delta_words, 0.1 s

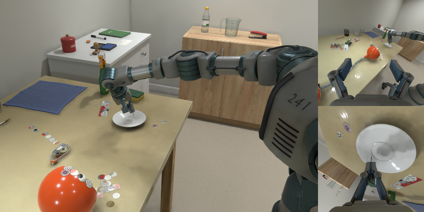R -110 628 1079, 31 86 41, -89 42 -19, 0. L -160 326 159, -37 22 90, 89 -19 41, 96. Base. Camera 685, 1 49 87, 100 -2 0

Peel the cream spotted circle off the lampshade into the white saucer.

R right 1 down 8 near 5 cw 1 open 1 L right 0 tipaway 0 B500500500
